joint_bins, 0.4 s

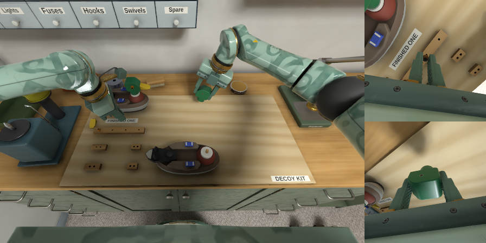R joints 79 21 -75 68 -123 94 34, 574 -81 91, 1 32 -95, -32 -90 -30, 50. L joints 87 55 -91 114 105 -85 20, 456 210 97, 13 -18 -97, -90 -43 -4, 11. Torso joints 364. Base. Head 0 54. Camera 130 0 511, 59 0 -81, 0 -100 0

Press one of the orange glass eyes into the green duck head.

95 139 176 175 132 115 239 87 123 115 151 144 100 166 125 1 127 128 128 128 128 128
